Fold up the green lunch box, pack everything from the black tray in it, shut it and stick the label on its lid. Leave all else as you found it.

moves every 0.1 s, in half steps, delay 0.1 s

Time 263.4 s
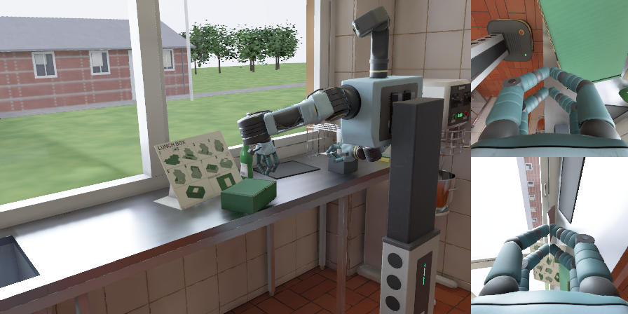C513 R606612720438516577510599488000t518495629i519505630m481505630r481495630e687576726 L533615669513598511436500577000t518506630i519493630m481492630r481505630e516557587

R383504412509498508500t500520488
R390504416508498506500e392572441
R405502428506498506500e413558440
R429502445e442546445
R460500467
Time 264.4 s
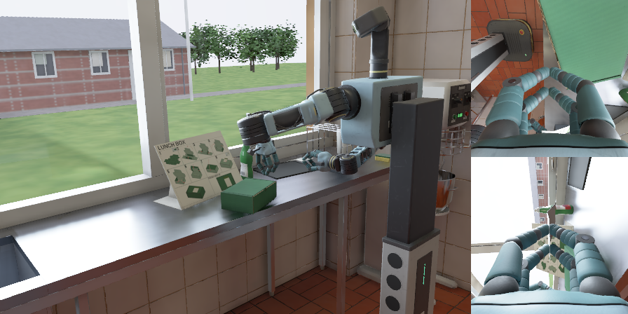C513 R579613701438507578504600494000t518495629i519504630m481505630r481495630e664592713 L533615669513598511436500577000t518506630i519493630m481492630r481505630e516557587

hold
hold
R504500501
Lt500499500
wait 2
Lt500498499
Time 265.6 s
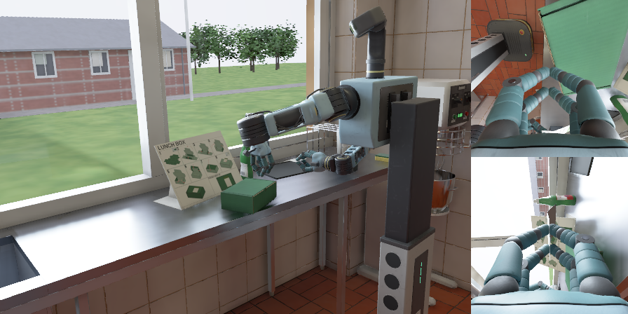C513 R565613697430507571505600495000t518495629i519504630m481505630r481495630e647592718 L522615660512599513428500570000t518507630i519493630m481492630r481505630e512557577

R493500498502500499500 B530520567
B529520566
B526519561
B522516551
B517511538
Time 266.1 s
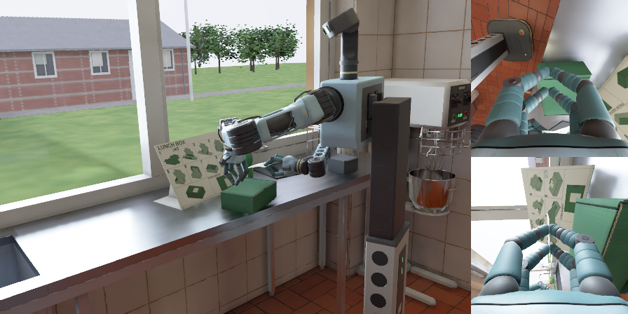C513 R530613681415507553506600497000t518495629i519504630m481505630r481495630e607592721 L497616635509598515414500551000t518507630i519493630m481492630r481505630e508557552

B509506521
hold
hold
hold
R502500499
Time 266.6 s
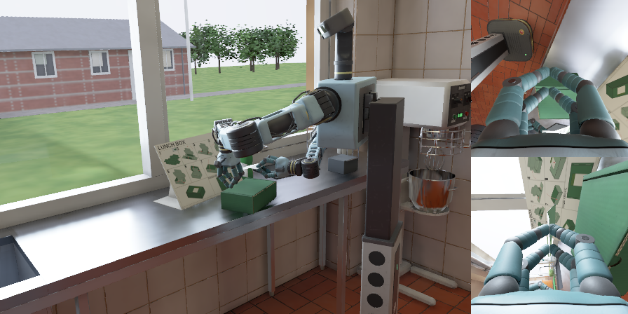C513 R526613679413507550506600497000t518495629i519504630m481505630r481495630e600592720 L495615631508598515412500548000t518507630i519493630m481492630r481505630e508557548

hold
Rt500519489m500466473
hold
hold
hold
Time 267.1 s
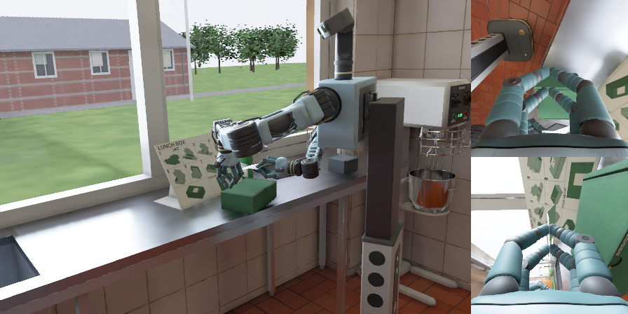C513 R526613678413507550506600497000t518495629i519504630m481505630r481495630e600592720 L494615631508598516412500548000t518507630i519493630m481492630r481505630e508557548

R501522504 L508498544495500504500
R495546504497500499500 L510500587491500505500
R492560507491500484500 L514500624487502506500
R494560508482500470500 L515500636488502508500
R501550504477500461500 L519500639488502508500
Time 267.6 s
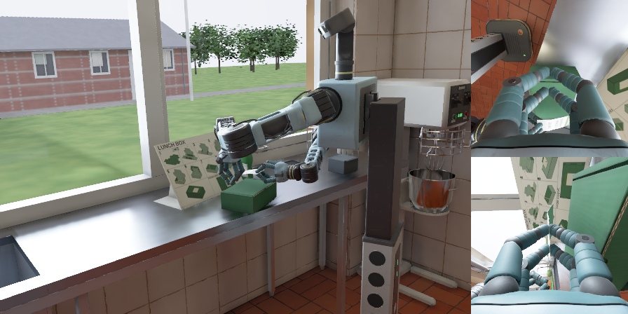C513 R524622679414515549513599493000t518495629i519504630m481505630r481495630e601594719 L495616647506599509413501549000t518507630i519493630m481492630r481505630e502561566

R508536497477500463500 L521500639489502510500
R509518495485500473500 L524500635489500510500
R505508496 L527504632490500509500
L536514627492500507500
L548526619
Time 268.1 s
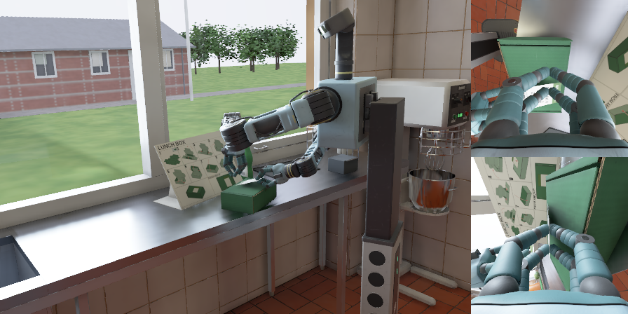C513 R525627679419534547530594483000t518494629i519504630m481505630r481495630e603594720 L500617675501600501413501550000t518507630i519493630m481492630r481505630e504562598

L548544596
L542556570
L528560539
L514556518e520514523
L505548503
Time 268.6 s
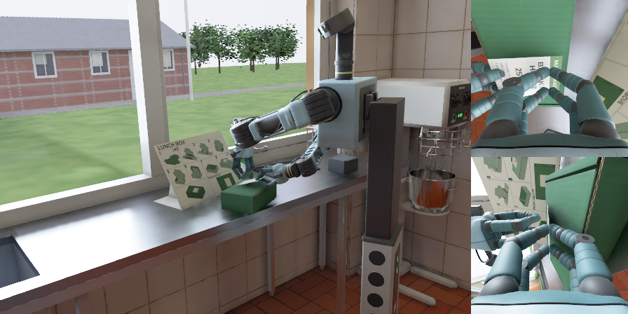C513 R525627679419534547530594483000t518494629i519504630m481505630r481495630e603593720 L507627689500600499413501550000t518507630i519493630m481492630r481505630e511565613

L502538499
L501524497
hold
hold
Lt500494497i500509496m500509496r500491496
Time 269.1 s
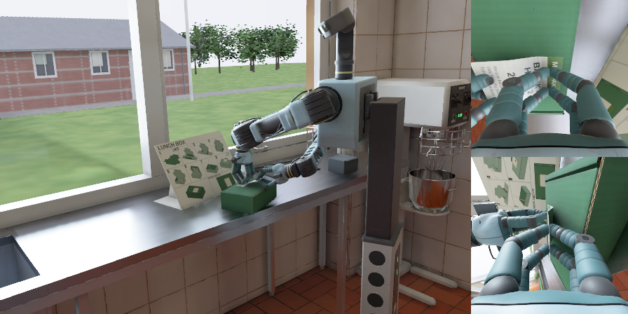C513 R525627679419534547530594483000t518495629i519504630m481505630r481495630e603593720 L507631690500600500413500550000t518507630i519494630m481492630r481505630e512566614

Lt500490496i500516493m500515494r500485493
Lt500489495m500515493
Lt500489496i500516493
Lr500485493
Rt500510496i500481490m500481489r500519489 L501508497i500516493
R502496499t500501500i500501500m500499500r500499500 L501510497i500517492m500515493
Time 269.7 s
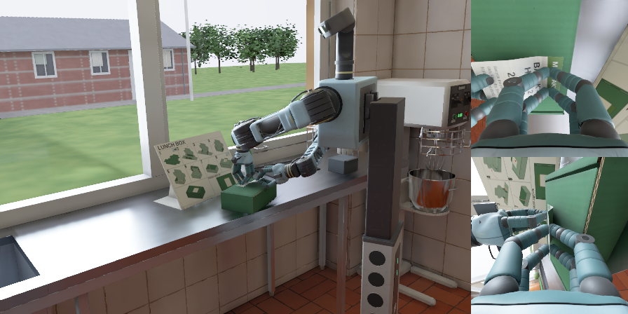C513 R525627679419534547530594483000t518494630i519505630m481505630r481495630e603593720 L507631690500600500413500550000t518505630i519494630m481493630r481504630e512566614

Rt500498500i500502500m500502500r500498500 Lt500489495
R502494499t500496500i500504500m500504500r500496500
Rt500489500i500511500m500512500r500489500 Li500518492
R502494499t500483500i500517499m500518499r500485500 Lm500516493
Rt500488500i500514500m500519499
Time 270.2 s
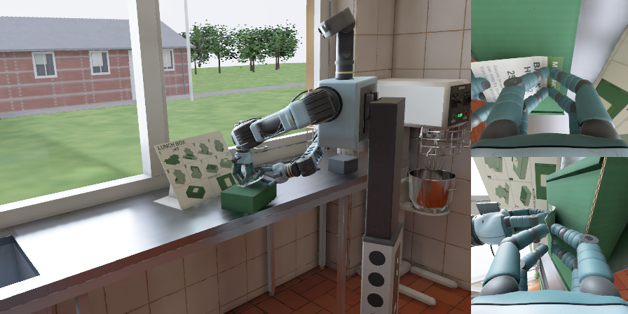C513 R525626679419534547530594483015t518484630i519515631m481515631r481485631e603593720 L507632690500600500413500550000t518505630i519495631m481493630r481504630e512566614

R500494500t500494501i500508500m500515499
Rm500510500 Lt500488495
R499494498m500505500
R505496496m500502500 Lr500485492
R510496492m500499500
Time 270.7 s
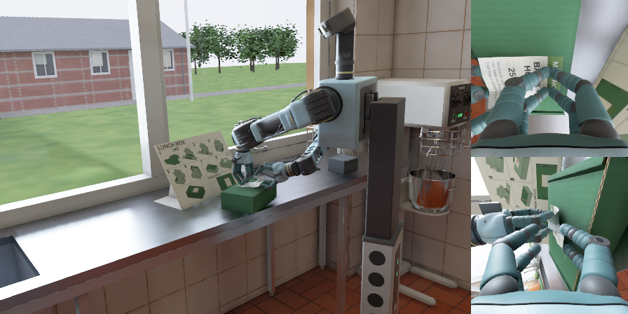C513 R525625679419534547530594483029t518477631i519523631m481530630r481478631e603593720 L507632690500600500413500550000t518505631i519495631m481493631r481504630e512566614

R519498487m500497500
R528500482m500495500
R537498477m500494500
R544496473m500494499
R538494475m500493499
